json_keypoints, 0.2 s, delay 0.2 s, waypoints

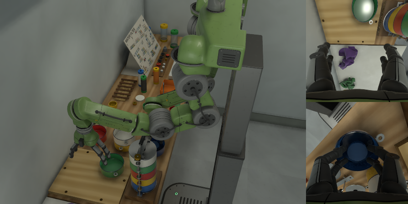R 258 16 51, 0 0 -100, 61 79 0, 49, tips 18 -32 147, 18 33 147, -18 33 147, -18 -33 147. L 447 330 251, 1 0 -100, -100 1 -1, 126, tips 19 74 147, 18 -74 147, -18 -74 147, -18 74 147. Base. Camera -20 1083 1224, 20 -75 -63, -97 -25 -1
{"right": {"points": [258.4, 16.6, 170.5, 237.3, -11.3, 50.6, 279.3, 43.8, 50.4], "thumb": [18.5, -32.3, 146.8], "index": [18.4, 33.0, 146.6], "middle": [-18.4, 33.1, 146.8], "ring": [-18.4, -32.6, 146.6]}, "left": {"points": [446.2, 330.1, 370.8, 374.2, 330.6, 250.2, 520.3, 329.6, 251.4], "thumb": [18.8, 73.7, 146.7], "index": [18.4, -74.0, 146.9], "middle": [-18.4, -73.8, 147.0], "ring": [-18.4, 73.7, 146.7]}, "base": [0.0, 0.0, 0.000]}

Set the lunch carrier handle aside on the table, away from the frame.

{"right": {"points": [268.0, 13.6, 204.8, 249.5, -11.8, 84.8, 286.8, 38.4, 84.7], "thumb": [18.0, -30.7, 146.8], "index": [18.4, 29.4, 146.1], "middle": [-18.4, 29.6, 146.2], "ring": [-18.4, -28.9, 146.1]}, "left": {"points": [446.4, 329.2, 371.1, 374.1, 329.1, 250.7, 520.2, 329.5, 251.6], "thumb": [18.7, 73.7, 146.8], "index": [18.4, -73.4, 147.1], "ring": [-18.4, 73.7, 146.8]}, "base": [0.3, 0.4, 0.000]}
